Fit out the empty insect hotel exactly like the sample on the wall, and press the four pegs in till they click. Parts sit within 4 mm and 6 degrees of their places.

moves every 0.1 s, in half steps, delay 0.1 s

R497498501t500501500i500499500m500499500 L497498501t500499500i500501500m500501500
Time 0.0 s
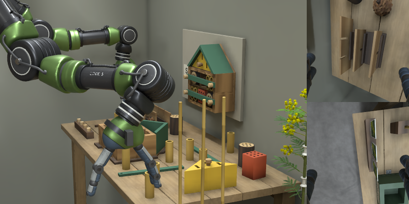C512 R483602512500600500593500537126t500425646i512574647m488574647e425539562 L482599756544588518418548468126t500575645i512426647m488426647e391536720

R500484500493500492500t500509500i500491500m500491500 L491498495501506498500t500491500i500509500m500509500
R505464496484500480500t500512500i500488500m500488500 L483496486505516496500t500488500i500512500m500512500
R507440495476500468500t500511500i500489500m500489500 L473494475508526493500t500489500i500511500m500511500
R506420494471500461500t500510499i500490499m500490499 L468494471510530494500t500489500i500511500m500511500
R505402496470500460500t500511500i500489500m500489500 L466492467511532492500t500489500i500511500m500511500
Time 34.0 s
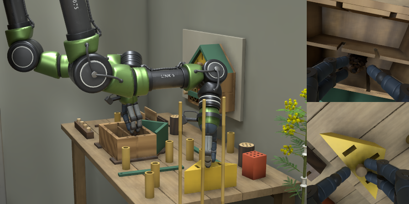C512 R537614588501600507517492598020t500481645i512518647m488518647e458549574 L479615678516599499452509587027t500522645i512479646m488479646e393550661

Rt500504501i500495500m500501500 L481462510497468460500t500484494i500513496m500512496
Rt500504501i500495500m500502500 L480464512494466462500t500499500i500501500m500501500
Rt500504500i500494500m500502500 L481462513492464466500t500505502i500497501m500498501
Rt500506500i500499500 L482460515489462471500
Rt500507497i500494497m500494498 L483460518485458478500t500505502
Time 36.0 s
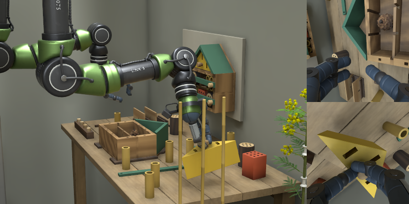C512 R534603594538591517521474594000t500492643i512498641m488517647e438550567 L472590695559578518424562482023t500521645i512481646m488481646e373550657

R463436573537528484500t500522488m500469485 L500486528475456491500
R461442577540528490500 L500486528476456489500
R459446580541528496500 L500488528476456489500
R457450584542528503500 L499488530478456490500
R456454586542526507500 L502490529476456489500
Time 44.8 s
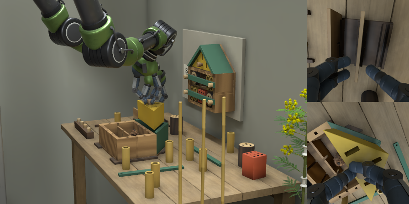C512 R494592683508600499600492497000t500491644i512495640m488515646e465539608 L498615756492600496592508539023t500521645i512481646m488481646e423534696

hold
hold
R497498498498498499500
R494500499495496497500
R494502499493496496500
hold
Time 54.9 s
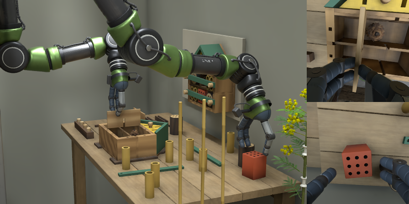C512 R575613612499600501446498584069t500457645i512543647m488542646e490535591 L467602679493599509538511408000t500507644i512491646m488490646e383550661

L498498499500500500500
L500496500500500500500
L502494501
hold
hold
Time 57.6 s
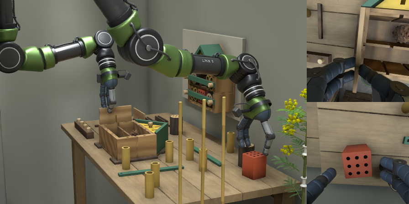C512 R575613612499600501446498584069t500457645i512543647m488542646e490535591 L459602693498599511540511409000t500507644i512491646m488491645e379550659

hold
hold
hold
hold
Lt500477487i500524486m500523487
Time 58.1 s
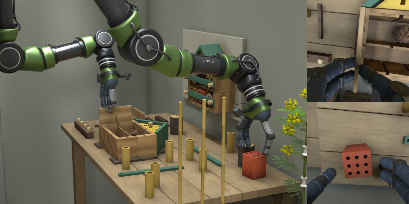C512 R575613613499600501446498584069t500457645i512543647m488542646e490535591 L459602693497599511540511409000t500507644i512491646m488491645e379550659

L496502500t500482492i500520490m500519491
L497504501t500488495i500515492m500515493
L497506501t500492498i500511495m500510496
Lt500494498i500509496m500508497
Lt500495498i500507497m500506497
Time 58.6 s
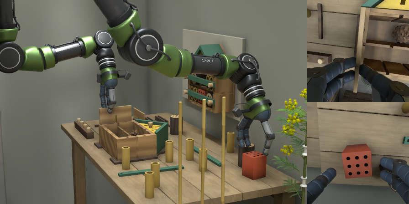C512 R575613612499600501446498584069t500457645i512543647m488542646e490535591 L459602693498599511540511409001t500509645i512491646m488491645e379550659

Lt500495498i500505498m500504498
Lt500495498i500503499m500503499
Lt500496498
Lt500496499i500502500m500502500
hold
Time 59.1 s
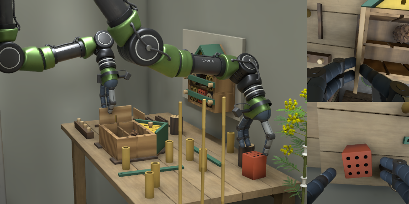C512 R575613612499600501446498584069t500457645i512543647m488542646e490535591 L459603693498599511540511409002t500510645i512490646m488490646e379550659

Lt500497499
L498502499
Lm500502499
Li500503499
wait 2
Lt500492497i500507497m500507498
L498502499t500482491i500515493m500515494
L498504499t500472483i500523488m500523489
Lt500471481i500524487m500524487
L497504501t500472482
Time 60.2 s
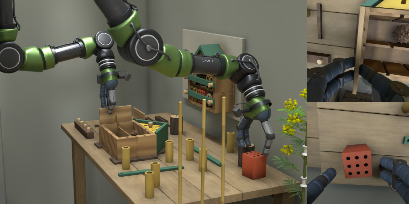C512 R575613612499600501446498584069t500457645i512543647m488542646e490535591 L459603693497599511540511409000t500507644i512491646m488491646e379550659

L497504501i500524487
Lt500473483
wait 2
L501492494
L505486482
L521486454
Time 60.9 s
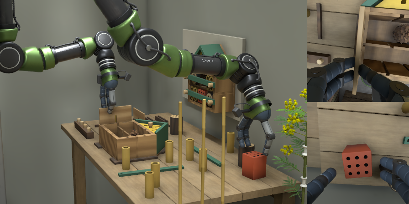C512 R575613612499600501446498584069t500457645i512543647m488542646e490535591 L459603693497599511540511409000t500507644i512491646m488491646e379550659

L533492429
L536498419
L531500428
L519500453
hold
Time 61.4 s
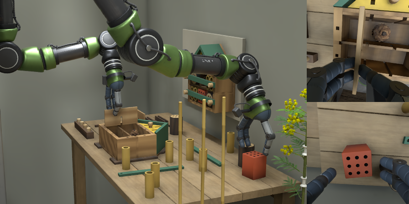C512 R575613612499600501446498584069t500457645i512543647m488542646e490535591 L465602680497599512540512409000t500507644i512491646m488491646e379550660

hold
hold
L498498499
hold
L500498500497500501500
L502498501493502508500
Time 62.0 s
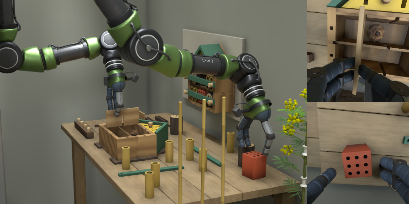C512 R575613613499600501446498584069t500457645i512543647m488542646e490535591 L466602678497599511540511409000t500507644i512491646m488491646e379550660

L503498504492502509500
L502502501
L500506500
L498506499
L498506499
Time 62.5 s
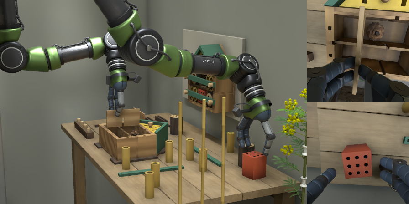C512 R575613613499600501446498584069t500457645i512543647m488542646e490535591 L467602679493599508538510408000t500507644i512491646m488491646e382550661

L500504500
hold
L502502501
L499504502499500497500
L497504501501500494500
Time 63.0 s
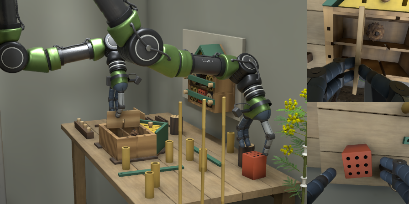C512 R575613612499600501446498584069t500457645i512543647m488542646e490535591 L467603679493599508538510408000t500507644i512491646m488491646e383550661

L494506499502500492500
L492508498504500493500
L493512496503500495500
L495514497t500474484i500525486m500524487
L497514498
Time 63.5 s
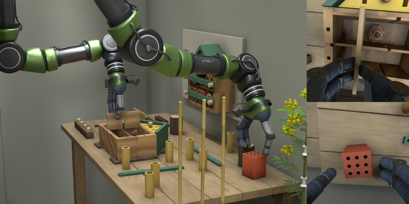C512 R575613612499600501446498584069t500457645i512543647m488542646e490535591 L467605679497600509539510408000t500507644i512491646m488491646e380550660

L497514501
L497514501
L497514501
L497514501
L497514501
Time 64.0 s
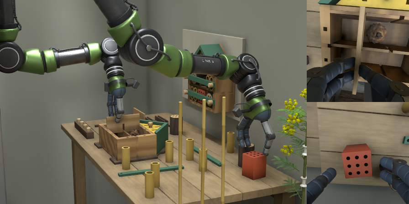C512 R575613613499600501446498584069t500457645i512543647m488542646e490535591 L467608679498600509539510408000t500507644i512491646m488491646e380550660

L498512499501500498500
L498512499
L498512499
L497514501
L497514501
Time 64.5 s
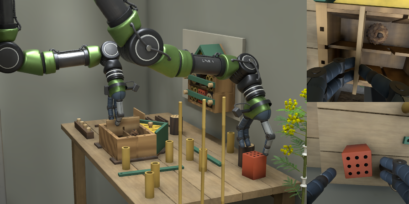C512 R575613612499600501446498584069t500457645i512543647m488542646e490535591 L467611679498600510539510408000t500507644i512491646m488491646e379550660

L497514501
L498512499
L498510499
L497510501
L497508501
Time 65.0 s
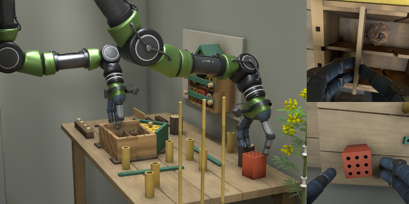C512 R575613612499600501446498584069t500457645i512543647m488542646e490535591 L467613679498599510539510408000t500507644i512491646m488491646e379550660

L497506501
L497506501
hold
hold
hold
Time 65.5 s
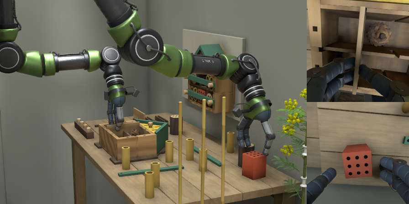C512 R575613612499600501446498584069t500457645i512543647m488542646e490535591 L467615679498599510539510408000t500507644i512491646m488491646e379550660

L498516499
L498530499
L498538499
L497532501
L497522501
